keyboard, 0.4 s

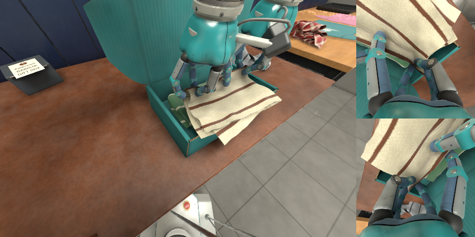R 163 161 283, -4 100 7, -37 -8 92, 1, tips 0 -8 121, 75 0 122, 0 6 119, -33 0 124. L 41 162 204, -5 100 5, 38 7 -92, 0, tips 0 6 122, 76 0 122, 0 -8 122, -33 0 123. Base. Head 0 52. Camera 288, 0 79 61, 100 0 0

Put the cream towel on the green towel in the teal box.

R> a7 f7 w11 i4 j2 x1 L> a7 f8 w11 i4 j2
